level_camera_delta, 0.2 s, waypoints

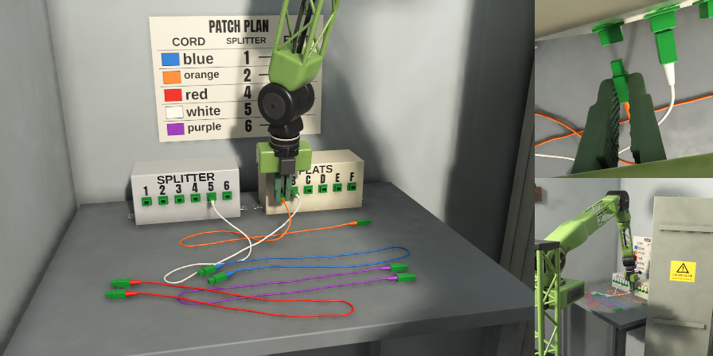R 28 391 996, -3 98 20, 98 0 18, 11. Base. Camera 444, 0 32 95, 100 1 0

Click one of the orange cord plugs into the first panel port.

R501501500500499500489
